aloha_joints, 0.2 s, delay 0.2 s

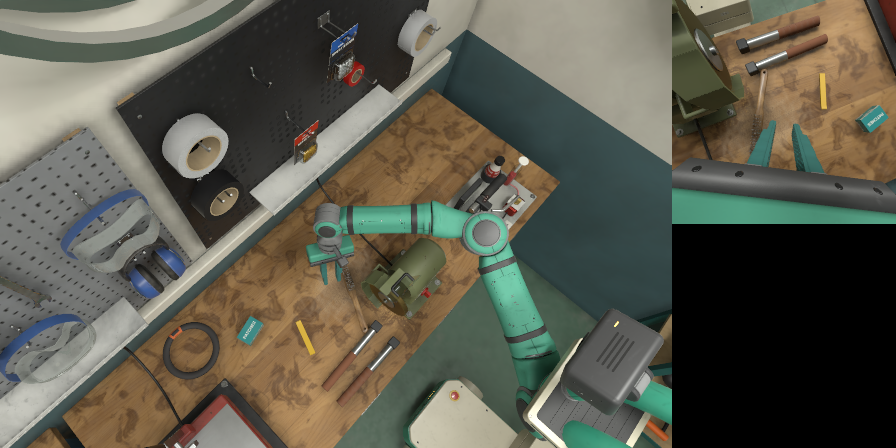R joints 31 108 -106 77 127 -84 69, 687 84 162, -23 16 -96, 50 87 2, 30. Camera 435 400 1474, 26 -32 -91, -72 -69 4
[0.540, 1.880, -1.852, 1.337, 2.218, -1.461, 1.197, 0.23]

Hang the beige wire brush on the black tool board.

[0.600, 1.824, -1.893, 1.324, 2.208, -1.472, 1.099, 0.44]
